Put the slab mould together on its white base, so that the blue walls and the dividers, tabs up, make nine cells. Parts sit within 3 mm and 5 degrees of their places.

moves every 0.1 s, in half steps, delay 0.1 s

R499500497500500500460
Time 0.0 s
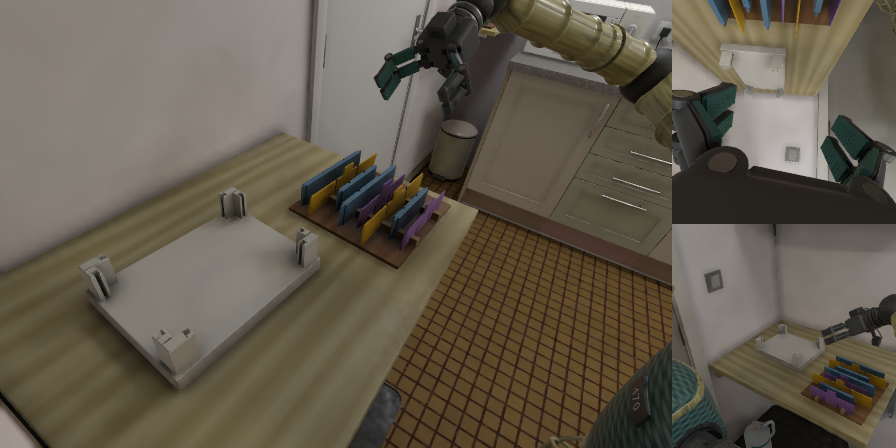C539 R535551398449561439569486429112e678547455

R501504498501500498460
R503510499505498496460
R506520499511496491460
R510530499516494487460
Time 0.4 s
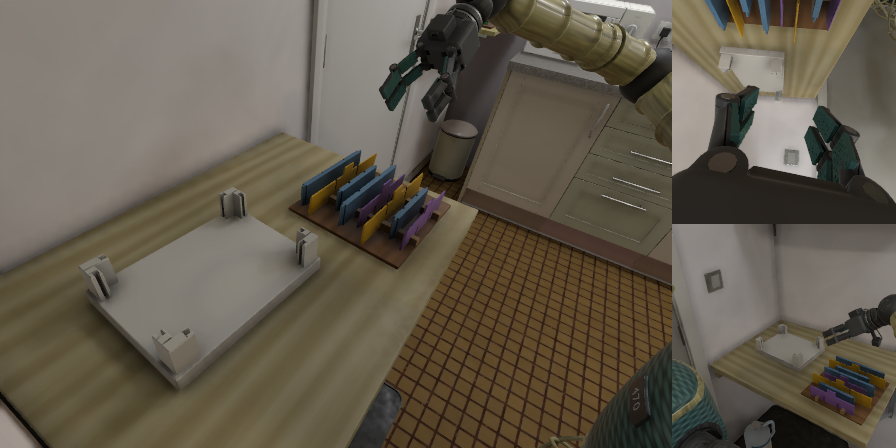C539 R535553398451563440569486429065e678547455

R513540499523492484464
R516548498527492482500
R516550498528492480500
R517550497528492480500e468484500
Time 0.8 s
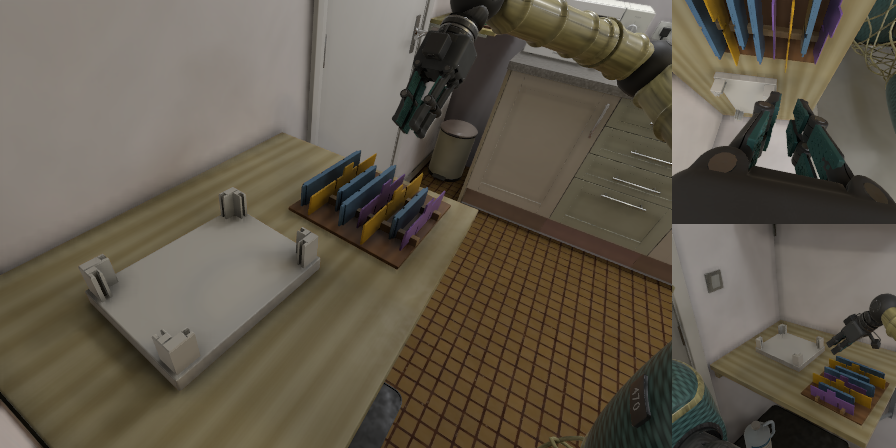C539 R538563398463578450572489431020e674543455

R516550498528490480500e470486502
R516550501529490481500e467482499
R517550500529492481500e465482498
R517548500529492481500
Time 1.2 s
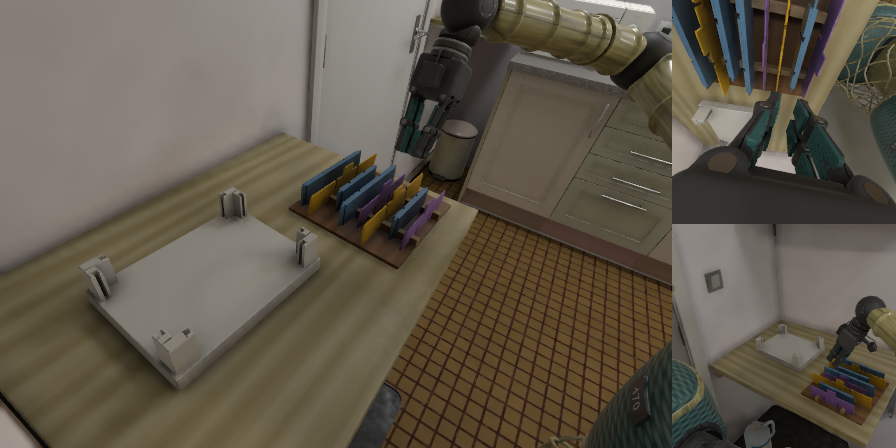C539 R542574398479592466575493434020e668540455

R516548498531490482500
R516550498531490482500
R514546500527492485500
R513540502526494486500e468488498
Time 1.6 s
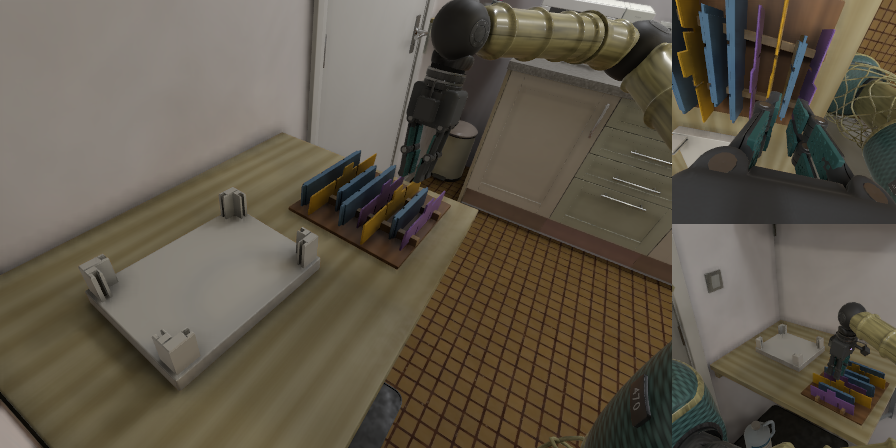C539 R546585398493599486579497439020e661535455

R512530501521494490500e472492498
R507520500514496493500e481494499
R504510498508498496500
hold
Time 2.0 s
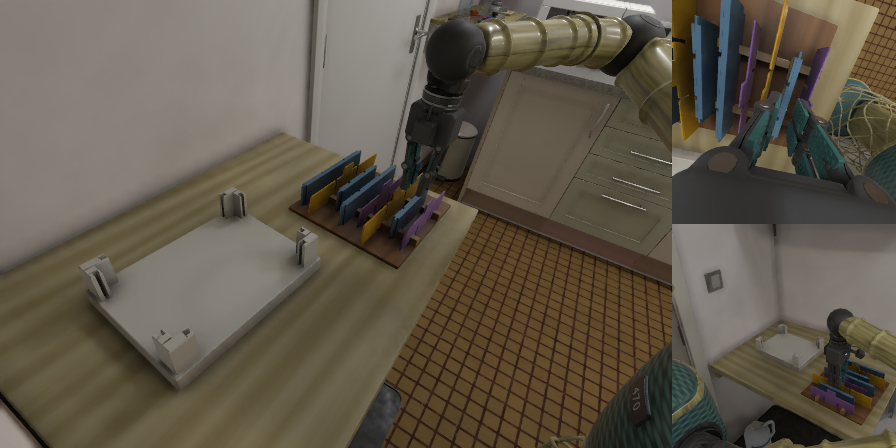C539 R548591398500600500581500441020e655533454

R500500500
R500500500
hold
R500506500
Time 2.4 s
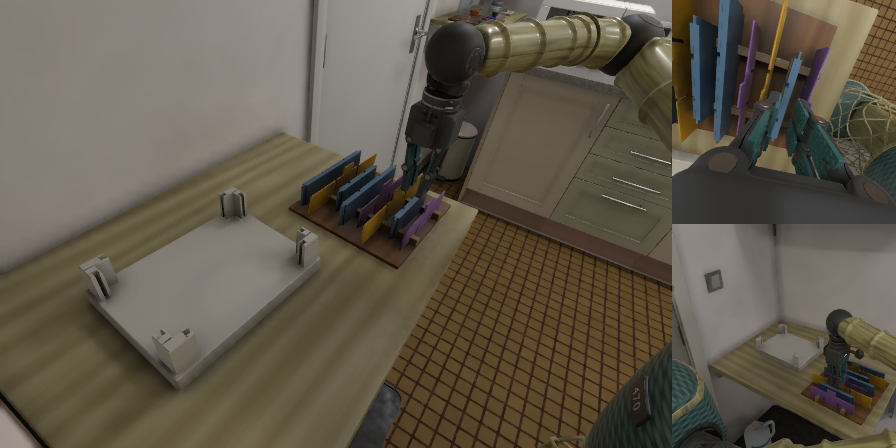C539 R548591398500600500581500441020e654533454

R502516501
R503532502
R502548501
R500554500e497522505
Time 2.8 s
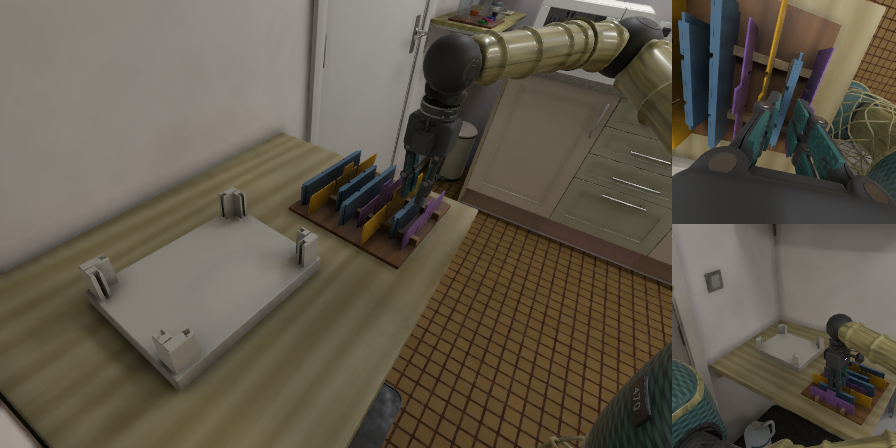C539 R548597399500600500581500441020e655534455

R498552499e496526507
R499542497
R500528500
R501514498
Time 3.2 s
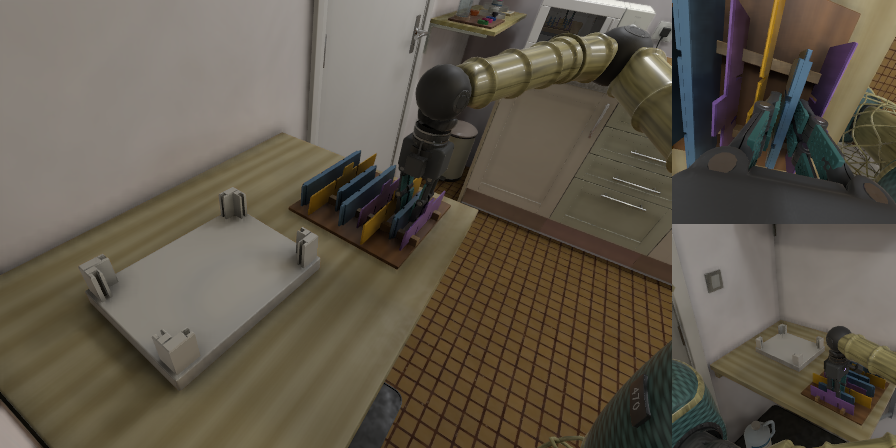C539 R548607399500600500581500441020e654539456

hold
hold
R498500499500500500487
hold
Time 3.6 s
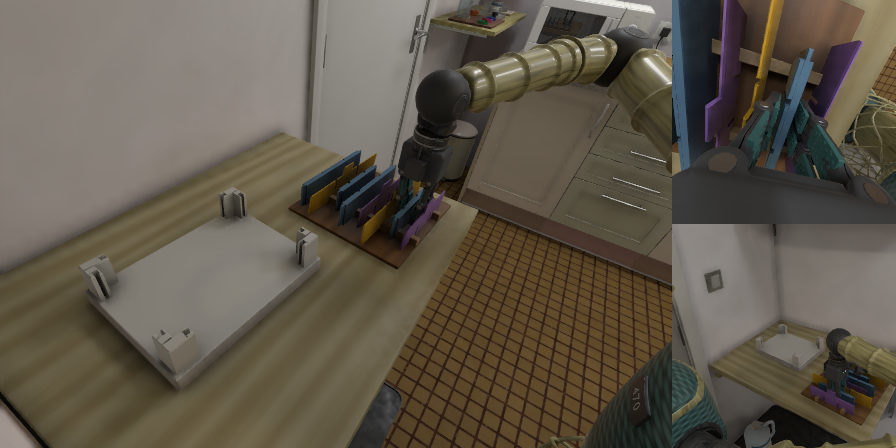C539 R548608398500600500581500441019e654540456

hold
R500500500
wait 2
R500486500
R500470500
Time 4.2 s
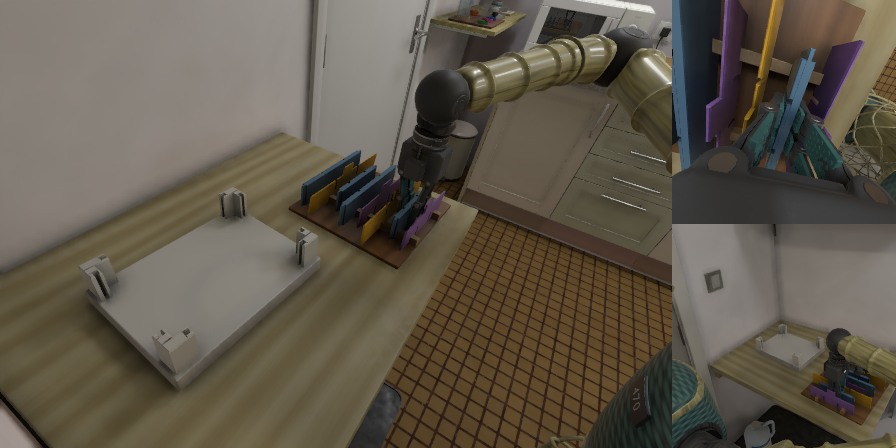C539 R548608399500600500581500441012e653540456

R499450497
R499432497e502480494
R499418497e504476493
R498416499500498500500e501470491
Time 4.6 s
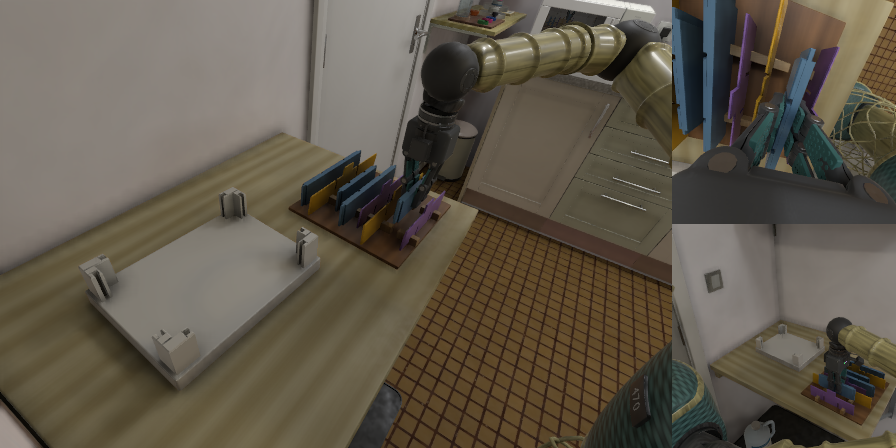C539 R548596398500600500581500441012e655536455

R489432495500492500500e491470492
R480456491501486498500e477478494
R466480487501480498500
R455494484500472500500
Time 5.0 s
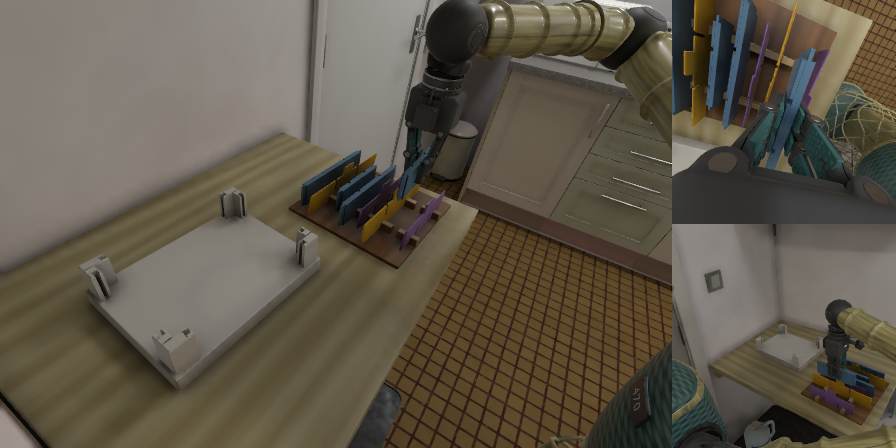C539 R545583397500600500585500448012e653530453

R449500483500466500500
R443498481500464500500
R441498480500462500500e438498492
R442500478500462500500e438504492
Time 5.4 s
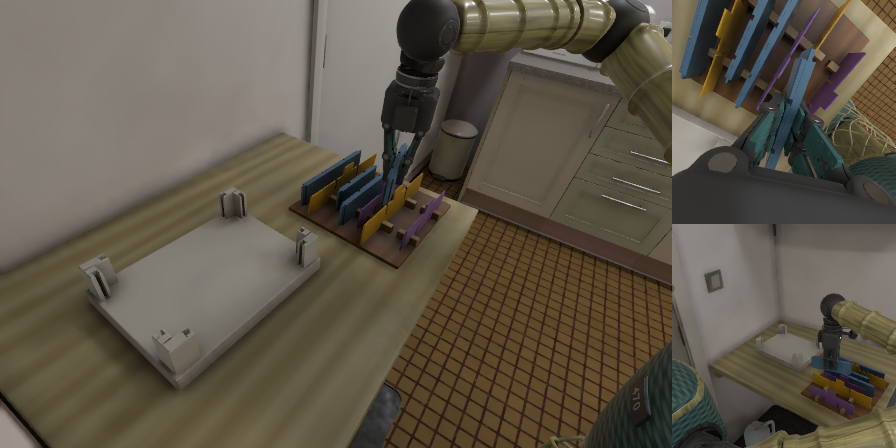C539 R533583394501600500596499472012e640527451

R444500479499462502500
R442498478499462502500
R442498478500462500500
R441498480502464501500e441502484
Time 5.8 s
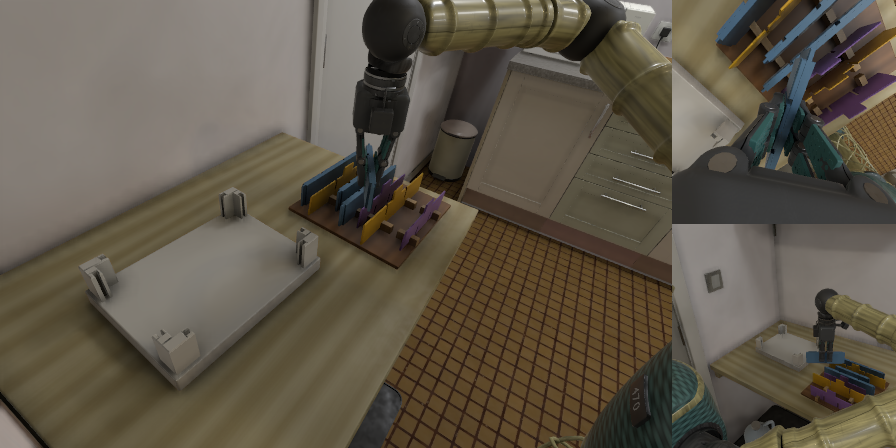C539 R521583389501600500600499501012e627527449

R443498481502464501500e442506485
R444498479500462500500e442504483
R442498478500462500500e443504481
R442500478500462500500
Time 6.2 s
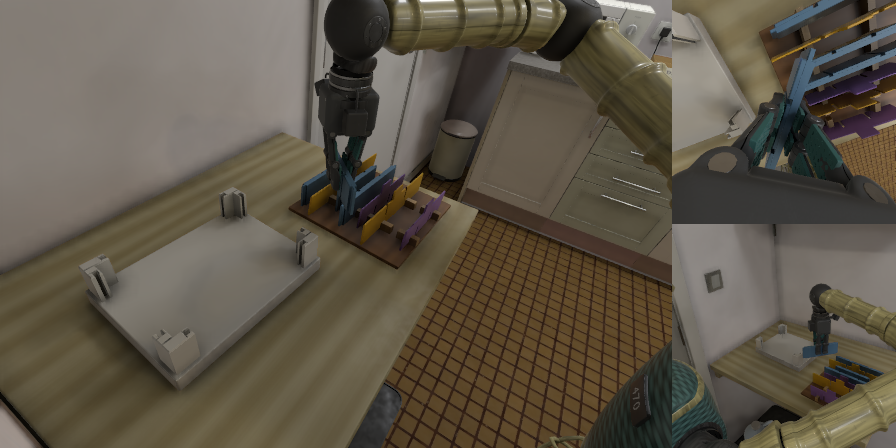C539 R508583385501600500596499529012e613527445

R443500481500462500500
R443498481500462500500
R443498481502464501500e448508477
R444498479501464503500e448512477
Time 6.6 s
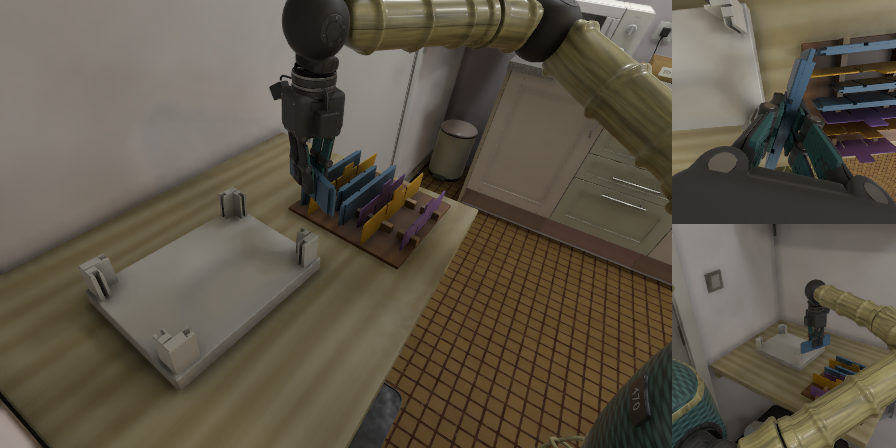C539 R495583381502600501583498556012e601528440

R446500480499464502500e449510475
R449500483500466500500e455504474
R458508484502472501500e461508479
R469516489502480501500
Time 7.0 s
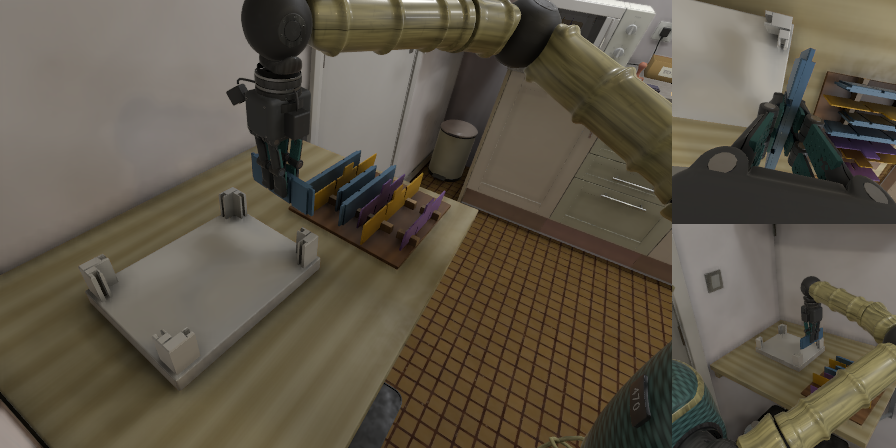C539 R483584377502600501565498576012e589530434

R483518493500488500500
R492516497499494502500
hold
R501502498500500500500
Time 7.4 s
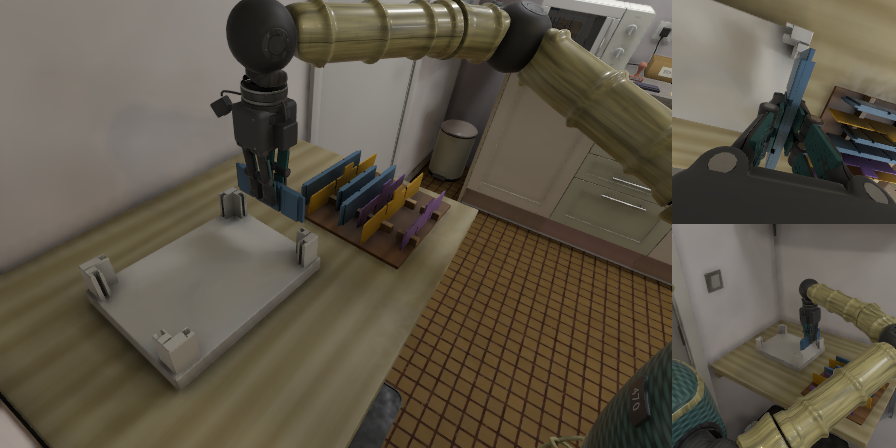C539 R480588376501600501559499581012e585532432

hold
hold
R501504498
R501508498499500502500
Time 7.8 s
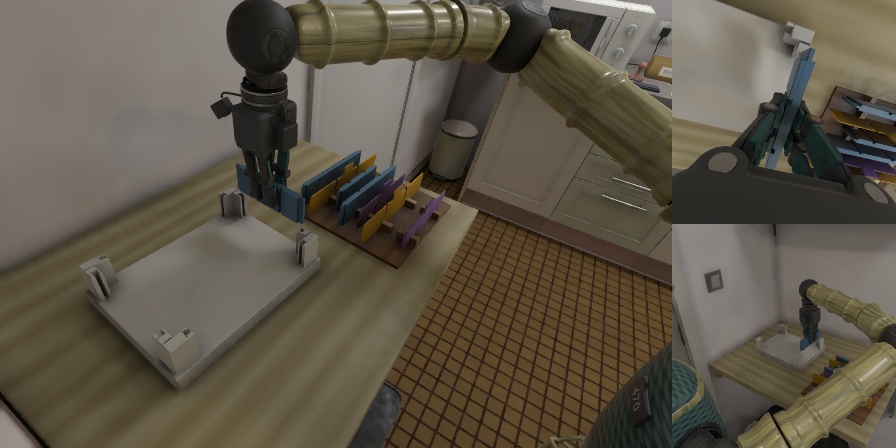C539 R480588375501600501559499581012e585532432

R501514498
R501516498
R500516500e499514504
R500510500
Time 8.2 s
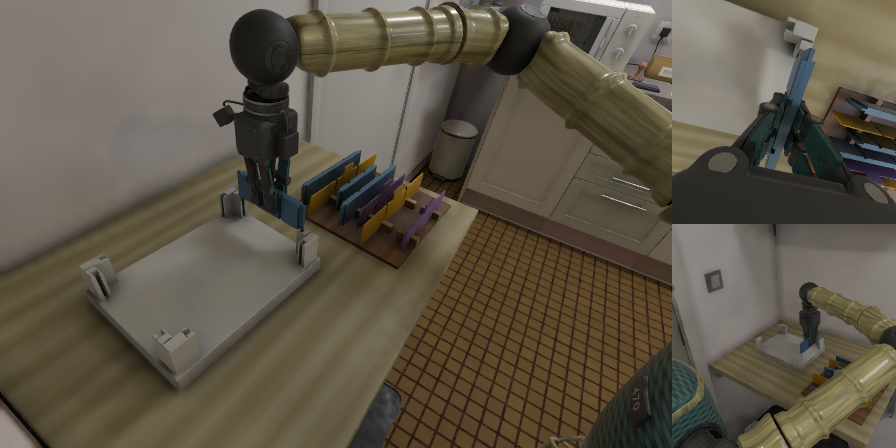C539 R480592375500600501559499581012e585533433

R500506500
R501500498
hold
hold
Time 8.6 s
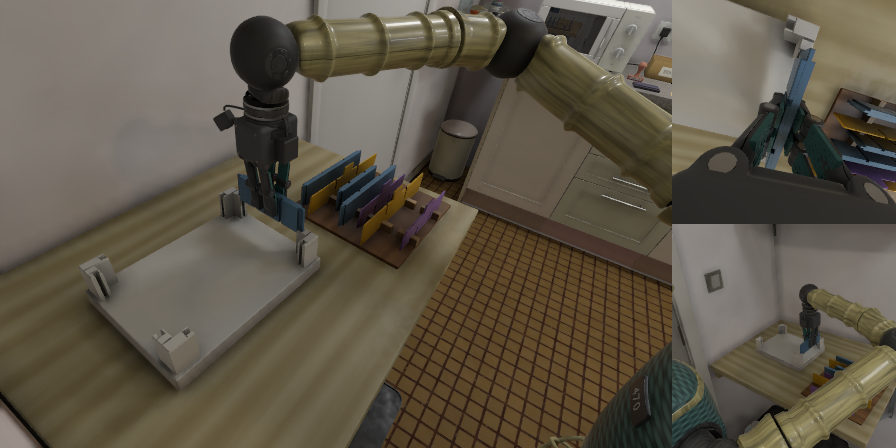C539 R480593375500600501559499581012e585535433

R500506500
R500514500
R500526500
R500532500
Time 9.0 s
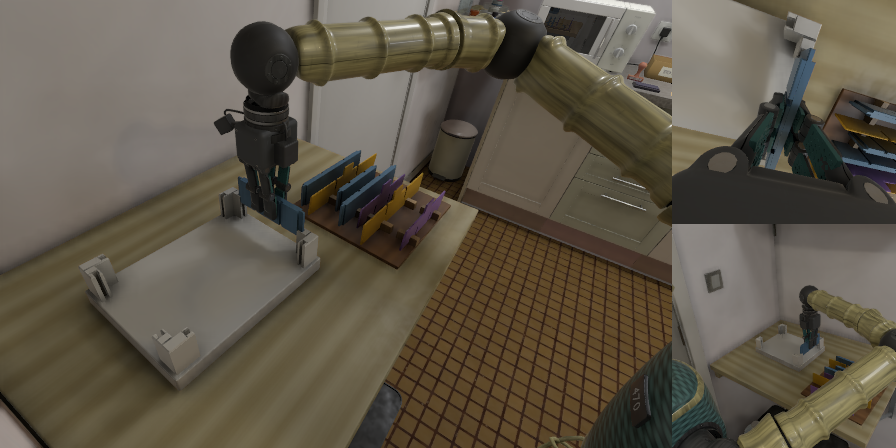C539 R480595375500600501559499581012e585535434

R501534498e499518504
R501530498e501520506
R500522500e499516504
R500514500500500500510
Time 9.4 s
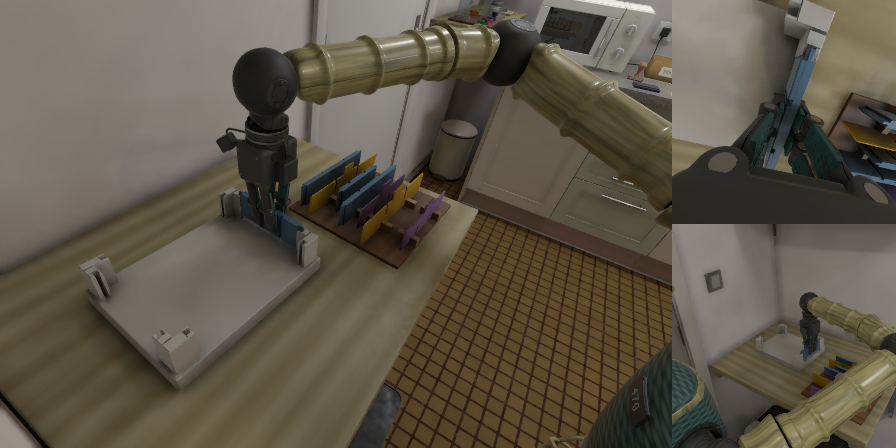C539 R480602375500600501559499581012e585539434

R498506499500500500508
hold
hold
hold
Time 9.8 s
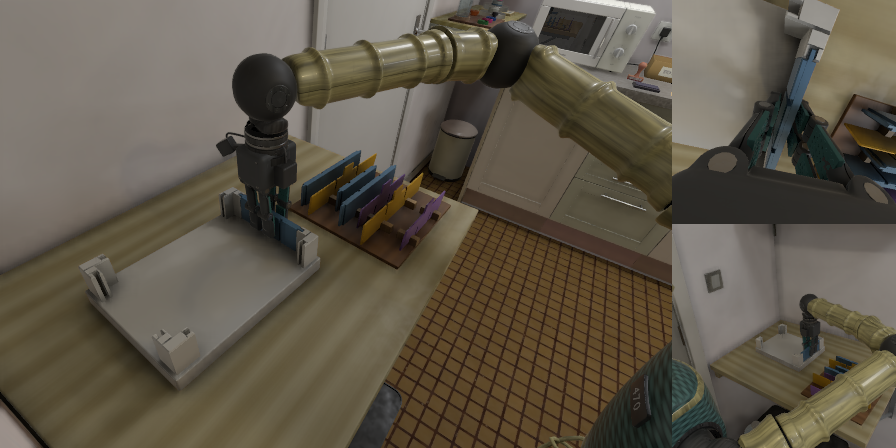C539 R480604375500600500559499581020e584540434

hold
R501486498
R501470498
R501448498e505478496
R502436501500502500500e508472496
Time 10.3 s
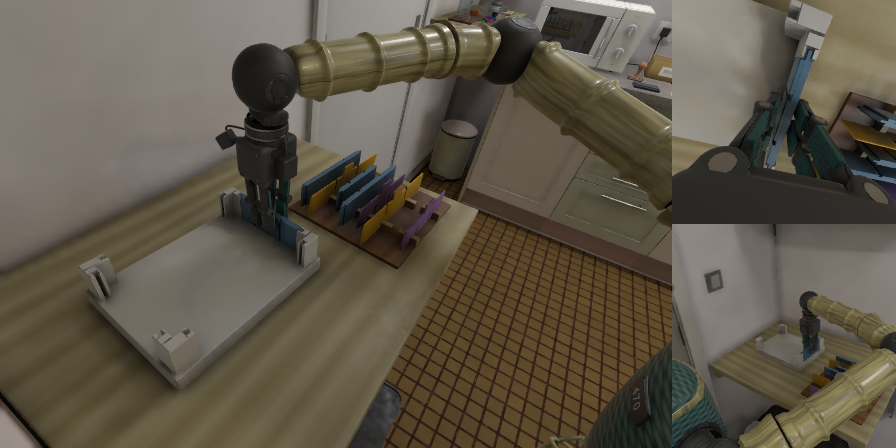C539 R480599375500600500559500581020e585538434

R503444509500508500500e512478501
R509462516500516500500
R515484527500524500500
R520496535500532500500
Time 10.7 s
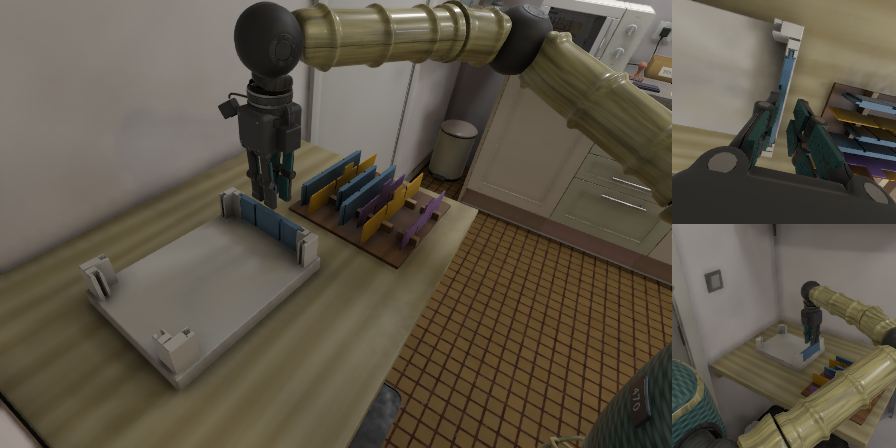C539 R481589378500600500566500575020e587533434

R520500538500536500500e531498518
R521498541500538500500e531500518
R521500541500538500500e532498517
R522500539500538500500e532500517
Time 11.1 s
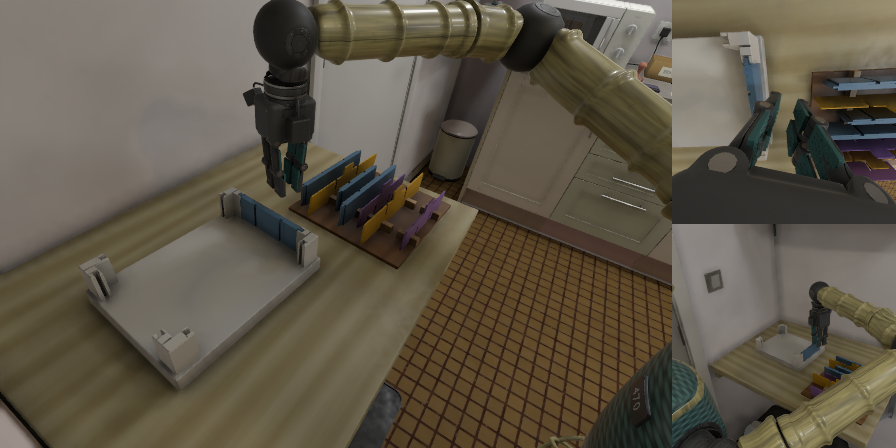C539 R486589387500600500584500554020e594532438

R522498539500538500500
R523498542500538500500
R523500542500538500500
R522500539500538500500e532500514
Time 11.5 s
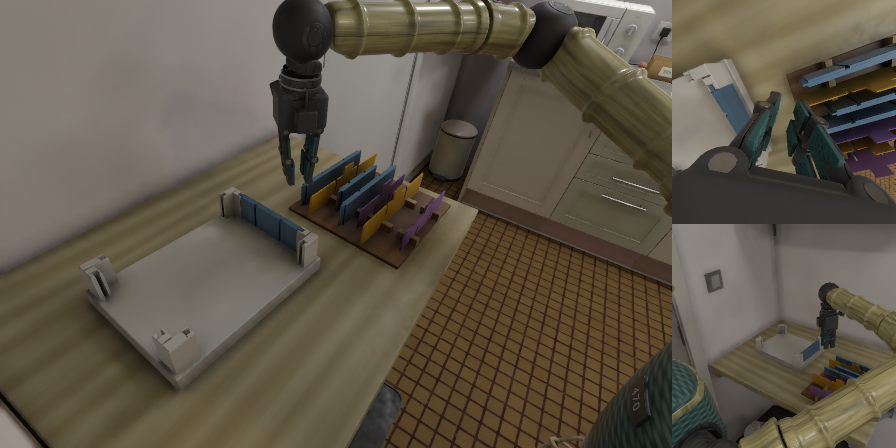C539 R491589396500600500596500527020e601531441

R521498541500538500500e529506515
R521498541500538500500
R521500541500538500500
R522500539500538500500
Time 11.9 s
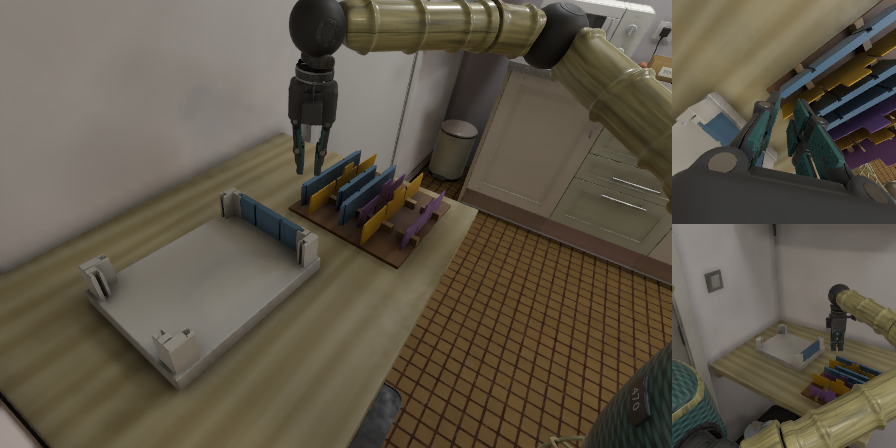C539 R496589405500600500600500498020e609531445

R522500539500538500500e531500511
R521498541500538500500e528504512
R523500542500538500500e529502510
R522504539500538500500e529502510
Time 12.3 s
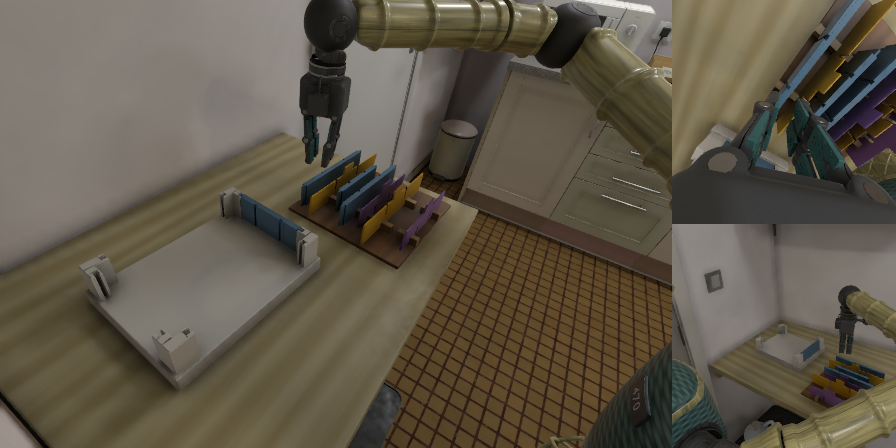C539 R501589414500600500595500469020e616531447

R520514538500536500500e525506510
R518522534500532500500e525508510
R513520523500524500500e517508507
R509510516500516500500e509504504
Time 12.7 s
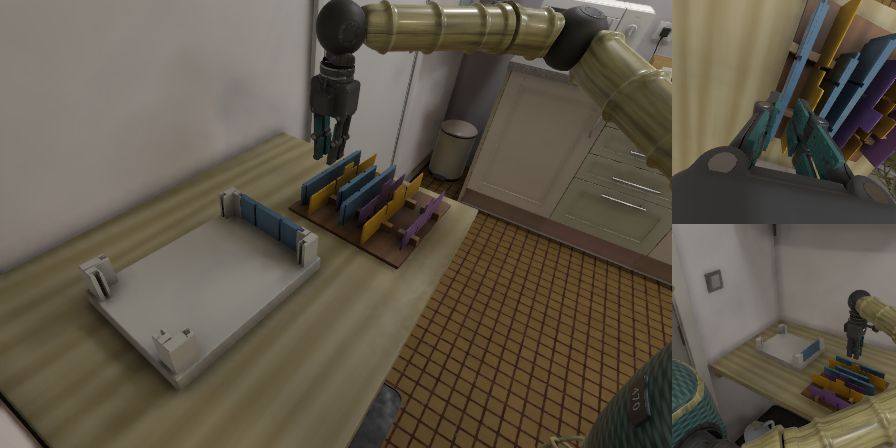C539 R505592422499600500584500446020e622532449

Re503504502
hold
hold
hold
hold
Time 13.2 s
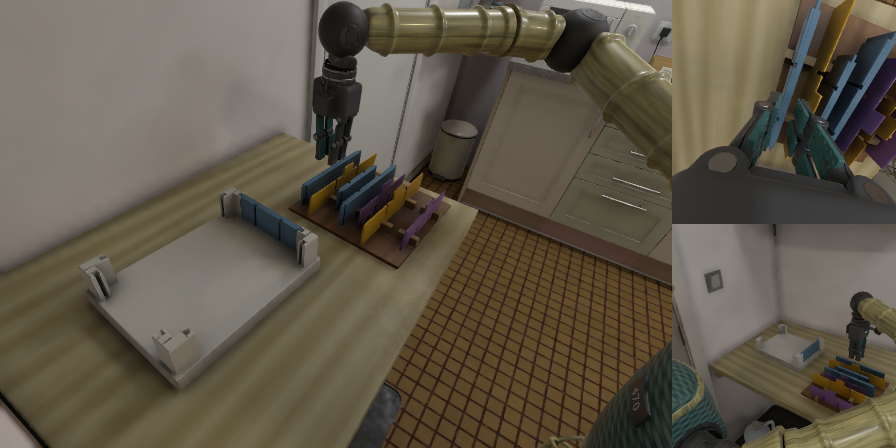C539 R506593423500600500581500442020e624533450

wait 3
R501506498
R501518498
R501536498
R500550500
R498550499e497522505
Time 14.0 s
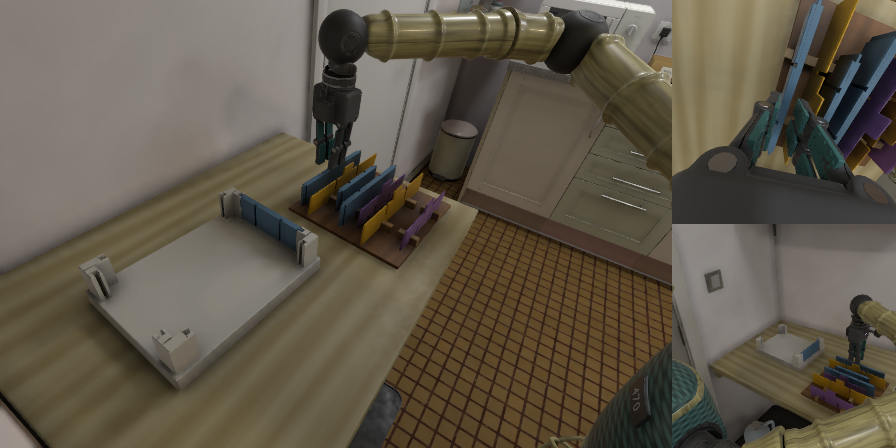C539 R506597423500600500581500442020e624534450

R501544498e497522505
R501532498e498514503
R500522500e499508502
Re502504501
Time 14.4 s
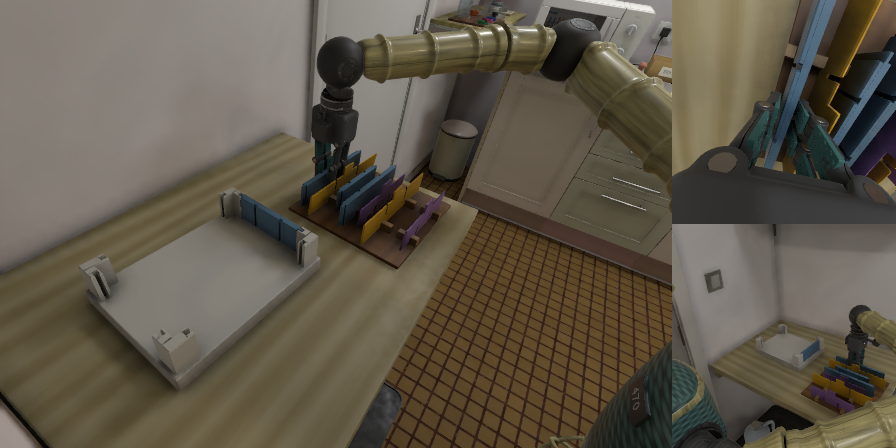C539 R506607423500600500581500442020e623538451

hold
R501498498500500500487
hold
hold
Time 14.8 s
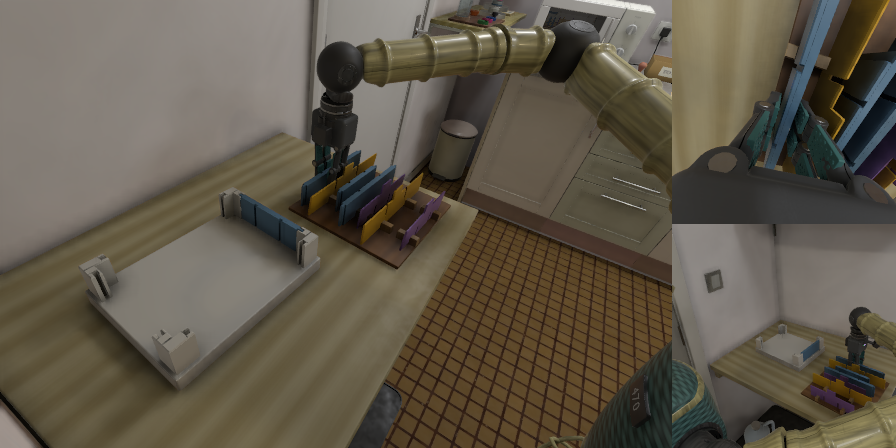C539 R506608423500600500581500442015e623539451

hold
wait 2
R498486499
R498472499
R498450499e502484497
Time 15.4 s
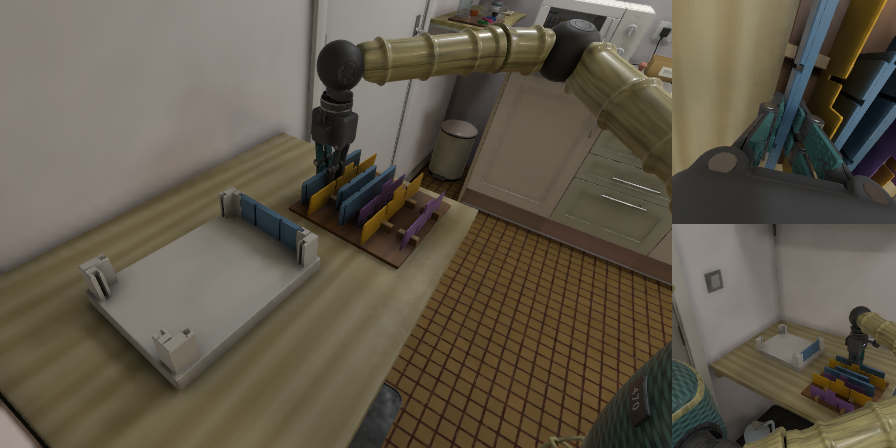C539 R506607423500600499581500442012e623538451

R501432498e503478495
R501418498e503468492
R501414496e499466490
R499430487501494498500e495472489
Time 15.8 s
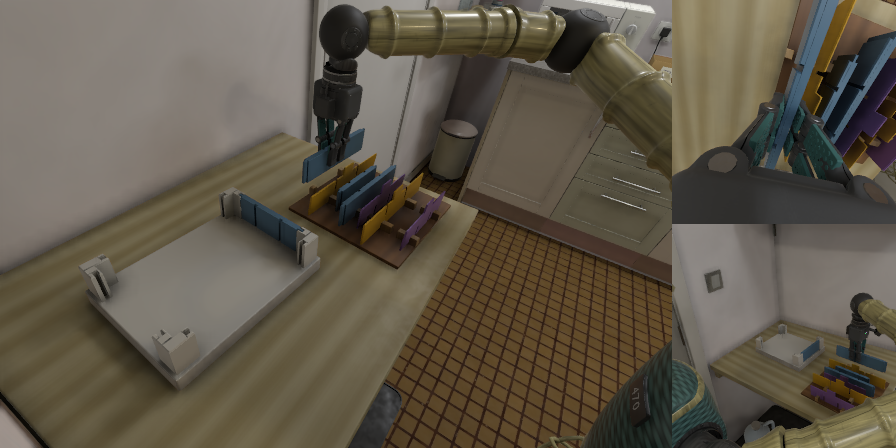C539 R506592423499600499581500442012e624533450

R496454478501486498500
R492476468502478501500
R492490458500472500500
R492498451500468500500e479502495
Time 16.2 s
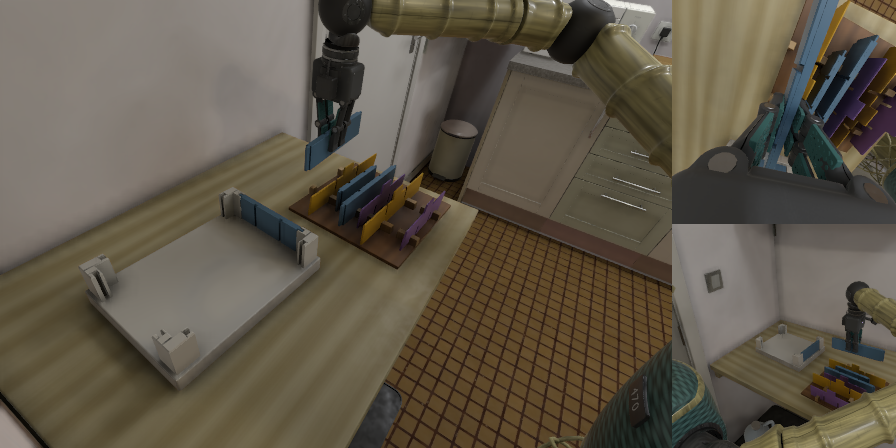C539 R505583418499600500588501453012e622529448

R491500448500464500500
R489500449500462500500
R487496451500462500500
R487498451500464500500e472502491
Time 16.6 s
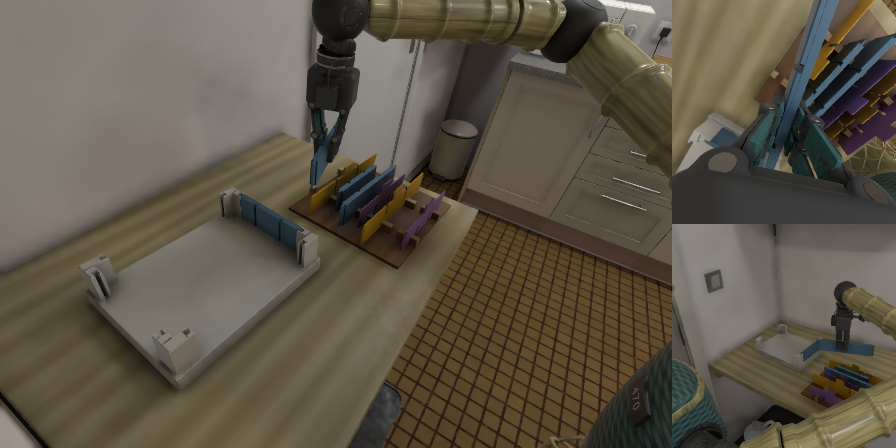C539 R503583407499600500598500479012e618528447

R486498452500464500500e471508493
R486500457500464500500
R485498458500462500500
R485498458500462500500
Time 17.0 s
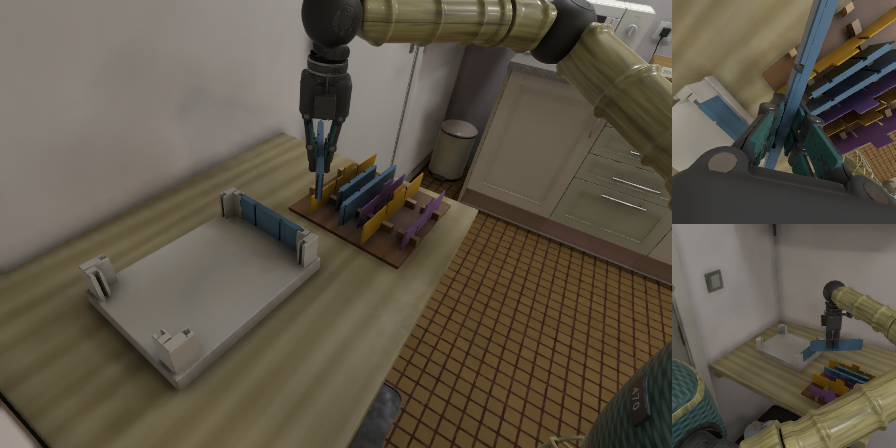C539 R500583397500600500600500507012e611529445

R483498460500464500500e469504489
R482498462500464500500e467506488
R481498463500464500500e468502486
R481498463500462500500e468502486
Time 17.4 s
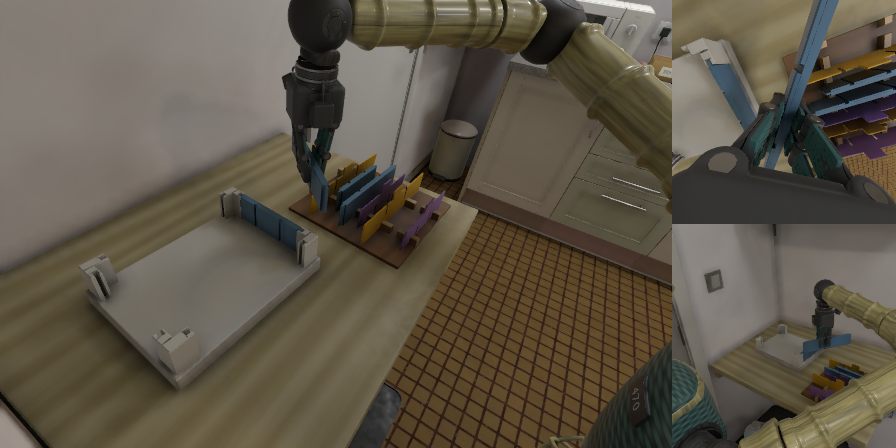C539 R496583389500600500594500535012e605529442

R480498465500462500500e468504486
R481498468500464500500e468504486
R480498469502464501500e467506485
R478498471502464501500
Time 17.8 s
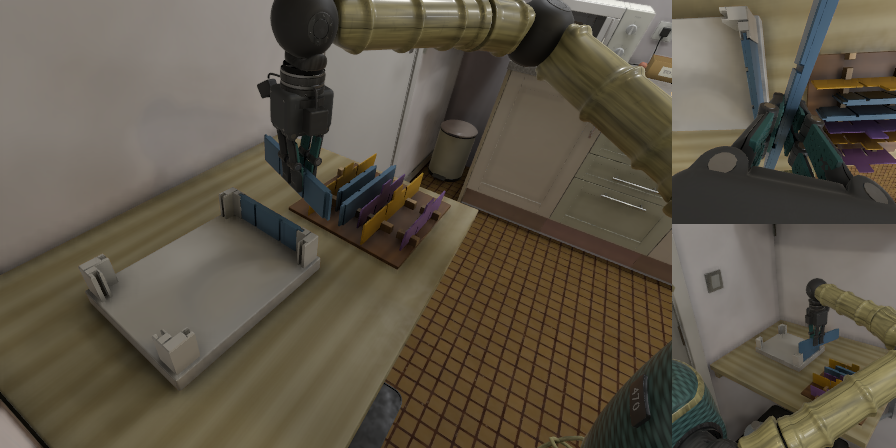C539 R491583381500600500580500560012e598530439

R476500472500462500500
R475498473500462500500
R476498474500464500500e470508484
R475496476502464501500e471510485
